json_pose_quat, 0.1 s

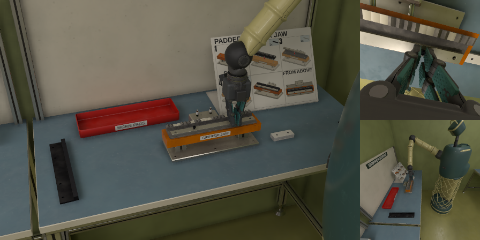R 601 -343 118, 0 0 -100, -67 -74 0, 9. Camera 49 793 936, 47 -69 -55, -83 -56 -1
{"arm": {"position": [0.601, -0.343, 0.118], "rotation": [0.001, 0.932, -0.362, -0.002], "gripper": 0.009}}

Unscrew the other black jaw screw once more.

{"arm": {"position": [0.600, -0.345, 0.118], "rotation": [0.000, 0.959, -0.284, -0.002], "gripper": 0.000}}
